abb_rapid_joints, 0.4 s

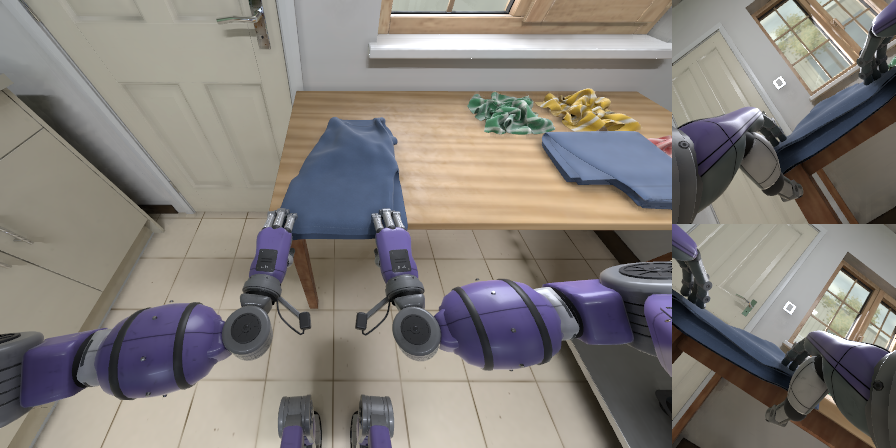R joints 81 45 -111 125 -51 -90 107, 459 -95 784, 76 5 -65, 65 5 76, 67, tips 15 6 124, 21 87 125, 4 88 125, -13 89 122. L joints 58 48 -84 125 -58 -74 99, 460 101 784, 75 -6 -65, -65 5 -76, 67, tips 15 -6 125, 21 -88 125, 4 -88 125, -13 -89 122. Torso joints 345. Base. Head 0 54. Camera 181 0 1215, 58 0 -81, 0 -100 0
T_ROB_R: MoveAbsJ [81.0,44.7,-110.7,125.2,-51.4,-90.4,107.1], vmax, fine, tool0;
T_ROB_R: g_MoveTo 66.8;
T_ROB_R: Set_thumb [14.9,5.5,124.0];
T_ROB_R: Set_index [20.8,87.2,125.2];
T_ROB_R: Set_middle [3.9,87.5,124.9];
T_ROB_R: Set_ring [-12.6,88.6,121.8];
T_ROB_L: MoveAbsJ [57.6,48.5,-83.6,125.3,-58.0,-74.5,98.9], vmax, fine, tool0;
T_ROB_L: g_MoveTo 67.1;
T_ROB_L: Set_thumb [15.0,-5.7,124.6];
T_ROB_L: Set_index [21.1,-87.8,125.5];
T_ROB_L: Set_middle [4.0,-87.8,125.1];
T_ROB_L: Set_ring [-12.6,-88.7,121.5];
Set_torso [345.3];
Set_base [0.0,0.0,0.0];
Set_head [-0.1,54.4];

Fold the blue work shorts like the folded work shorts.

T_ROB_R: MoveAbsJ [77.8,40.6,-113.2,113.9,-66.0,-94.7,114.2], vmax, fine, tool0;
T_ROB_R: g_MoveTo 61.1;
T_ROB_R: Set_thumb [14.9,8.7,123.9];
T_ROB_R: Set_index [20.9,84.6,125.2];
T_ROB_R: Set_middle [3.9,84.7,125.0];
T_ROB_R: Set_ring [-12.6,86.0,121.7];
T_ROB_L: MoveAbsJ [55.2,45.1,-85.1,114.1,-76.2,-76.1,110.4], vmax, fine, tool0;
T_ROB_L: g_MoveTo 58.4;
T_ROB_L: Set_thumb [15.1,-13.3,124.3];
T_ROB_L: Set_index [21.2,-83.5,125.3];
T_ROB_L: Set_middle [4.1,-85.6,125.1];
T_ROB_L: Set_ring [-12.1,-81.9,121.5];
Set_base [0.1,0.0,0.0];
